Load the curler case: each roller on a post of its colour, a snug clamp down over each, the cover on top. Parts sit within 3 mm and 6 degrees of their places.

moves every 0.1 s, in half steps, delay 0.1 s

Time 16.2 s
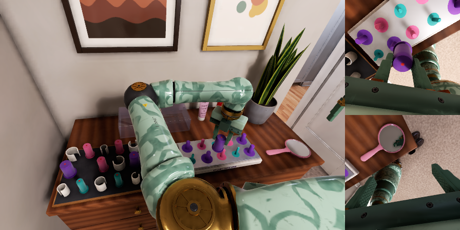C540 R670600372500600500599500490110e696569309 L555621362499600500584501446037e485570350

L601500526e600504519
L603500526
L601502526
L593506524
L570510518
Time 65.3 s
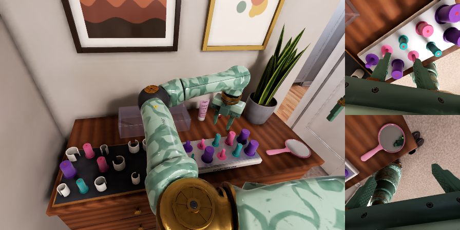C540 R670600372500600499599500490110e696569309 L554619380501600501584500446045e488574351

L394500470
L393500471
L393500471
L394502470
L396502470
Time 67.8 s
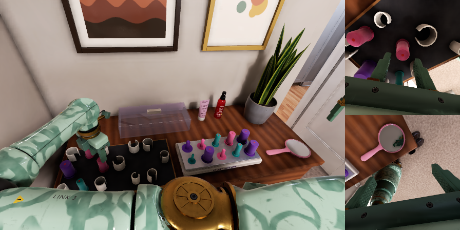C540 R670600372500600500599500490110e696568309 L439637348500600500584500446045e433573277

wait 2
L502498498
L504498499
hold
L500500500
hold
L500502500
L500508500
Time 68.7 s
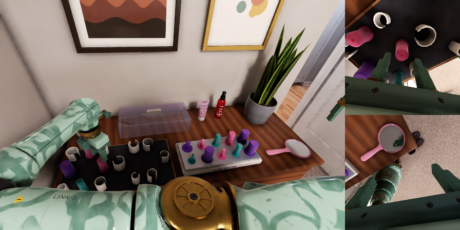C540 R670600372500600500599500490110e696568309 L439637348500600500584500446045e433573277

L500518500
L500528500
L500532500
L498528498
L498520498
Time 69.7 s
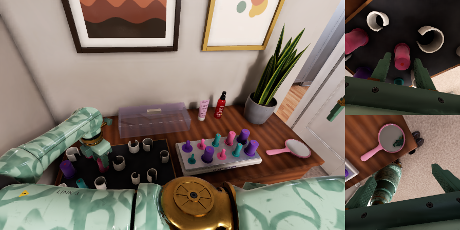C540 R670600372500600500599500490110e696568309 L439646348500600500584500446030e433573278

hold
L500496498
L500476500
L500452500e499504494
L500424500
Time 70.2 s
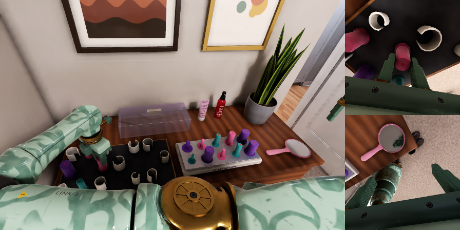C540 R670600372500600499599500490110e696569309 L439642348500600500584500446029e433573278

L502406500
L514412500
L530428503
L561448509
L589468511
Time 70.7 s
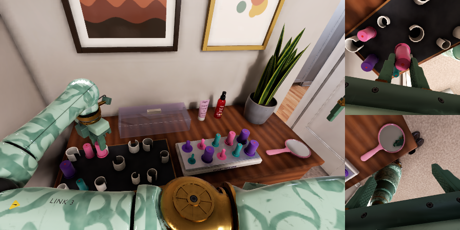C540 R670600372500600500599500490110e696569309 L444620349500600501584500446029e433572277

L603484514
L607494514
L607498512500500500500
L607500512
L607500512
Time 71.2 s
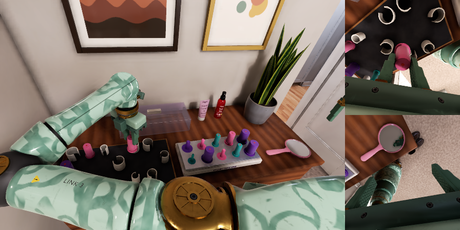C540 R670600372500600499599500490110e696569309 L473617353499600500584501446029e434574291

L607500514e528506586
L607500514
L605498512
L605498512
L605498514
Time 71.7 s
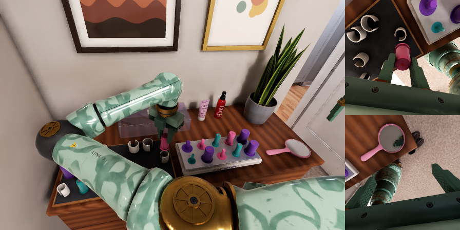C540 R670600372500600499599500490110e696568309 L503617357499600500584501446029e443576314

L607500514
L607500514
L605498514
L605498514
L607502514
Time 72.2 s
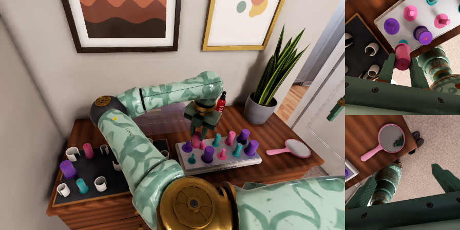C540 R670600372500600499599500490110e696568309 L532617361499600500584500446029e463574338

L607504514
L601514513e588512542
L591524512e584524533
L561532509
L530534505
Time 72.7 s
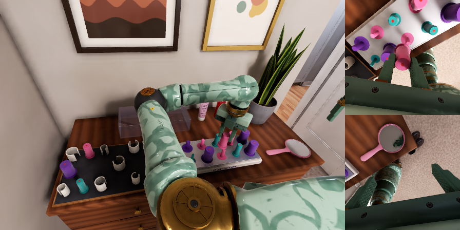C540 R670600372500600499599500490110e696568309 L559622365499600500584501446029e488575351

L510522502
hold
hold
hold
hold
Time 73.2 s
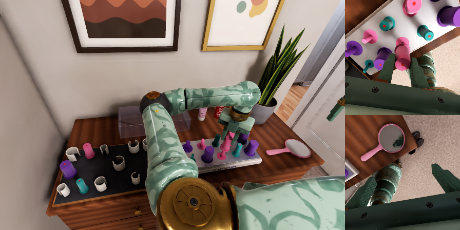C540 R670600372500600500599500490110e696569309 L562625365500600500584500446029e492579352

hold
hold
L496498499
hold
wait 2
L502504498
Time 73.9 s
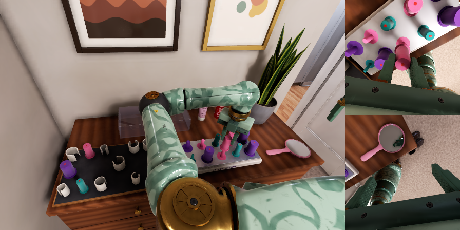C540 R670600372500600499599500490110e696569309 L561625365500600500584500446029e491579352

L504510499
L502518498
L500524498
L500532498
L500538500
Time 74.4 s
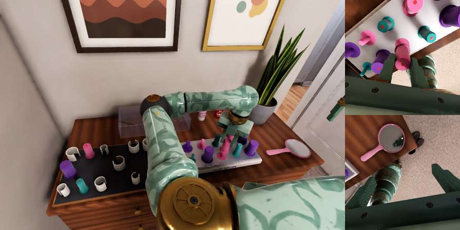C540 R670600372500600499599500490110e696569309 L562630365500600500584500446029e492581352

L500538498
L500532498
L500522498500500498500e499526496
L500514498
L500506500
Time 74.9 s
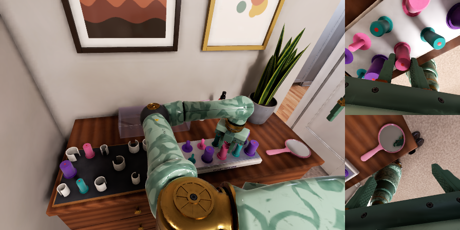C540 R670600372500600499599500490110e696569309 L562639365500600500584500446029e491588351

hold
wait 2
L500500498500500500513
hold
hold
L500500500
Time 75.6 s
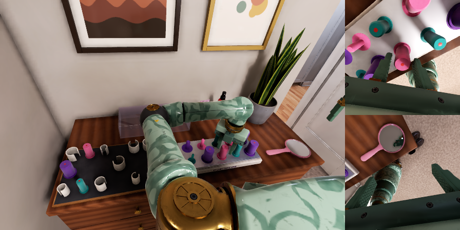C540 R670600372500600499599500490110e696569309 L562640365500600500584500446042e491589351

L500488500
L500468500
L496446497
L490426496
L471424491
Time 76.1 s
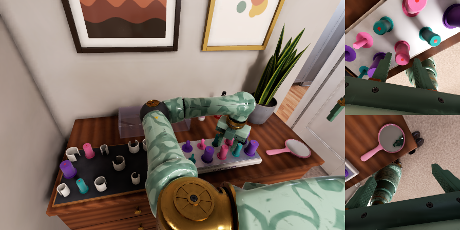C540 R670600372500600499599500490110e696569309 L562633365500600500584500446042e491584352

L442436484500500502500e450456485
L421454476500500502494
L407474472
L402488471
L402496471
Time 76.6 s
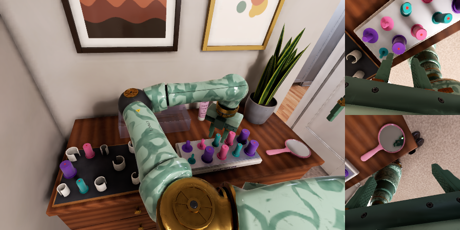C540 R670600372500600499599500490110e696569309 L545618360500600501584500446036e475573346

L402500471
L400500469e417510427
L400500471
L400502471
L400502469
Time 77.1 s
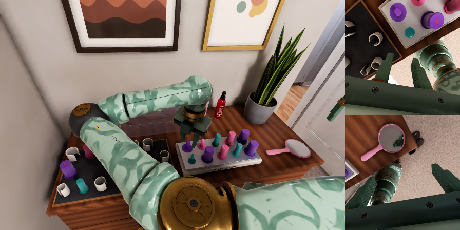C540 R670600372500600499599500490110e696569309 L518617352500600501584500446036e451574327

L400500471
L400500471
L402500471
L402500471
L400502471
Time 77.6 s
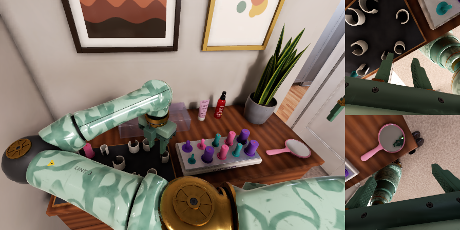C540 R670600372500600499599500490110e696569309 L491617344501600501584500446036e436574298

L400500471
L402500471
L402500471
L402500471e506502430
L401502473e507508436
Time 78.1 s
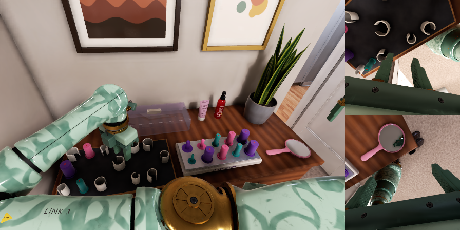C540 R670600372500600500599500490110e696569309 L463617336500600500584500446036e433572271

L401506473e509510449
L403516473e509510459
L409532474e508516465
L423550479e506524475
L442570484e505526485
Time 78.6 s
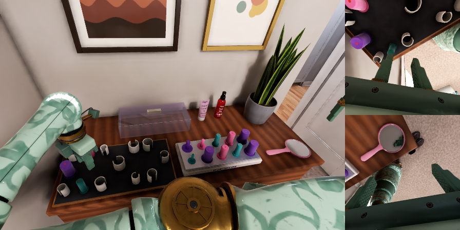C540 R670600372500600499599500490110e696569309 L436621328501600500584500446036e436575256

L465570490e503524492
L485554495e500520498
L496532499e502512500
L500514500e500500502
L500502500e500500502
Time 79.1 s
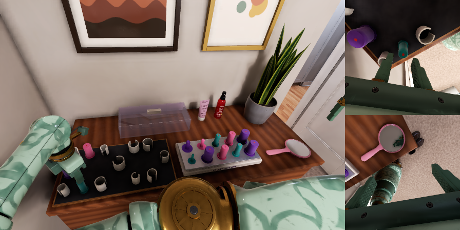C540 R670600372500600500599500490110e696568309 L428637325500600500584500446036e437580254

L500498500500500500500
hold
L500504500
L502512500
L502522498
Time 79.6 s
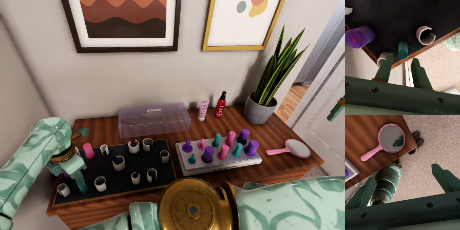C540 R670600372500600500599500490110e696568309 L428638325500600500584500446036e437580254

L502530498
L500530500
L500524500
L500514498
hold
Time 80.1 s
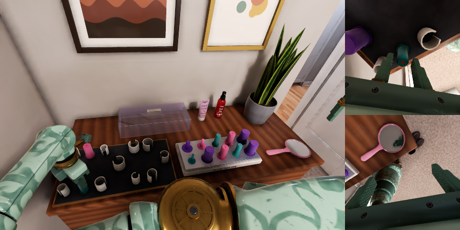C540 R670600372500600500599500490110e696568309 L428645325500600500584500446036e437581255

hold
L500498500500500500464
hold
L500500500
hold
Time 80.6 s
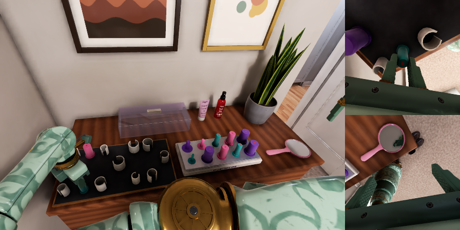C540 R670600372500600500599500490110e696568309 L428645325500600500584500446021e437581254

L500496500
L500480500e501502496
L502458498e501498496
Re500498500 L506434501e500486498
Re500500502 L516422503e497478504
L543430511e496478511
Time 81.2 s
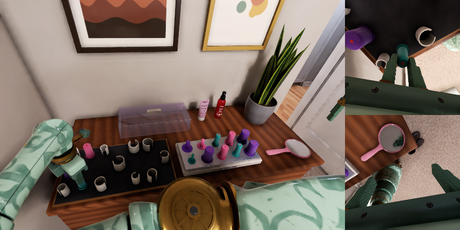C540 R670600372500600500599500490110e696568309 L428637326500600500584500446021e437580254

L569446522e492478521
L587466527e490484533
L595482528
L598492529
L598498531
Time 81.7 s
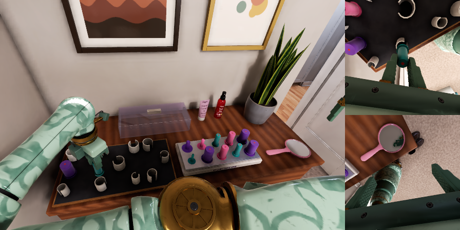C540 R670600372500600500599500490110e696568309 L447624332499600500584501446021e435575261

L598500531
L598500529e497504579
L598500529
L598498531
L598498531
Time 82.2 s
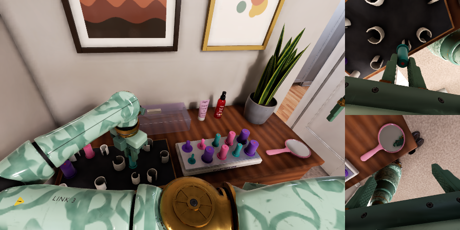C540 R670600372500600499599500490110e696569309 L475623340499600500584500446021e433574282

L597500529
L597500529
L598500531e539500602
L598500531
L597498529
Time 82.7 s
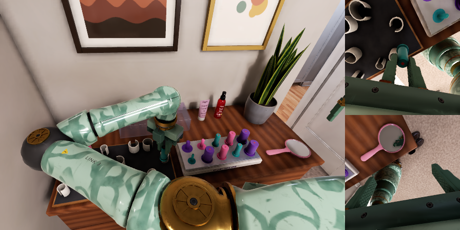C540 R670600372500600500599500490110e696568309 L502624349500600499584500446021e441575311

L593502528
L587504527
L565506521
L542510513
L519506505
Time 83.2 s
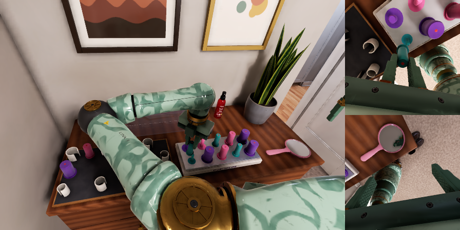C540 R670600372500600499599500490110e696568309 L526624357499600499584500446021e458575334

hold
hold
L500500500
hold
L500502498
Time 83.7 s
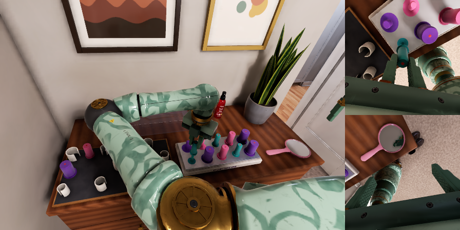C540 R670600372500600500599500490110e696568309 L528625358500600500584500446021e460575336

L499506496
L498516498
L500524500
L500532500
L500536498
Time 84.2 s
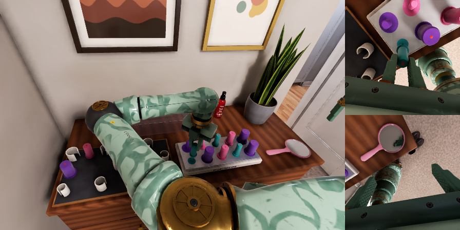C540 R670600372500600500599500490110e696568309 L528629358500600500584500446021e460577335

L500536498
L500532498
L500524498
L500514500
L500506500
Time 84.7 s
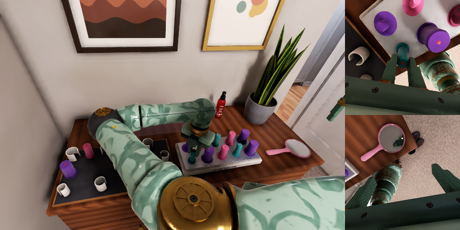C540 R670600372500600499599500490110e696568309 L528638357500600500584500446021e460583335

hold
hold
L500500498500500500513
hold
hold
hold
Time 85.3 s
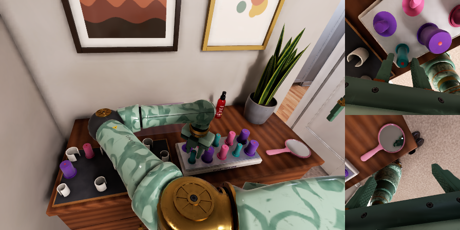C540 R670600372500600499599500490110e696568309 L528639357500600500584500446034e460583335

L500488500
L498468500
L496452499
L492444499
L473448502
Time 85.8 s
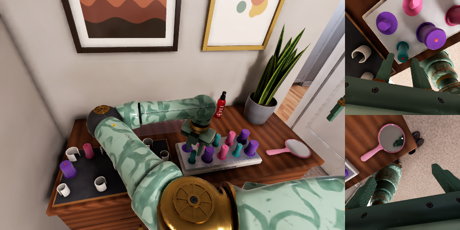C540 R670600372500600499599500490110e696568309 L528633358500600500584500446034e460580335

L442462504
L416478504500500500510
L402490503
L398498505
L397500507
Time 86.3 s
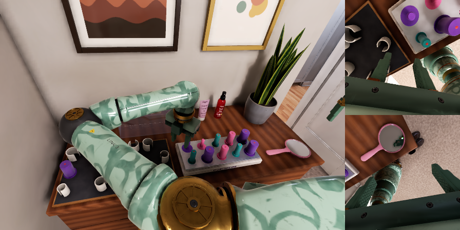C540 R670600372500600499599500490110e696568309 L511624358500600500584500446044e448575323

L399500507
L397500507
L397500507
L397500507
L397498507
